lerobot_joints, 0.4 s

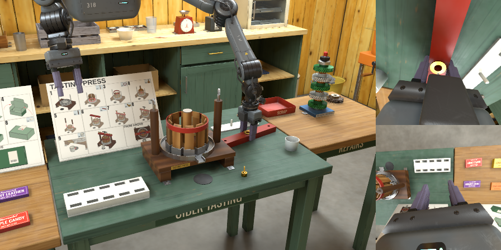R joints 115 56 -123 116 -63 -10 -33, 506 -299 1125, 34 -1 -94, 0 -100 1, 47. L joints 67 37 -118 51 -46 9 26, 514 413 797, 0 0 -100, -100 -6 0, 44. Torso joints 717. Base. Camera 1603 -569 1518, -77 48 -42, 53 85 1
{"right_j1.pos": 114.9, "right_j2.pos": 56.0, "right_j3.pos": -122.8, "right_j4.pos": 116.4, "right_j5.pos": -62.9, "right_j6.pos": -10.1, "right_j7.pos": -32.8, "right_grip.pos": 50, "left_j1.pos": 67.1, "left_j2.pos": 36.5, "left_j3.pos": -117.9, "left_j4.pos": 51.5, "left_j5.pos": -45.8, "left_j6.pos": 8.6, "left_j7.pos": 26.5, "left_grip.pos": 47, "t1.pos": 717.1, "forward.pos": 0.0, "left.pos": 0.0, "turn_left.pos": 0.0}

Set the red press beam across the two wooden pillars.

{"right_j1.pos": 114.8, "right_j2.pos": 55.9, "right_j3.pos": -122.8, "right_j4.pos": 116.4, "right_j5.pos": -62.8, "right_j6.pos": -10.2, "right_j7.pos": -32.8, "right_grip.pos": 50, "left_j1.pos": 74.9, "left_j2.pos": 43.1, "left_j3.pos": -118.0, "left_j4.pos": 64.2, "left_j5.pos": -50.8, "left_j6.pos": 5.3, "left_j7.pos": 29.4, "left_grip.pos": 36, "t1.pos": 718.0, "forward.pos": 0.1, "left.pos": 0.1, "turn_left.pos": 0.0}
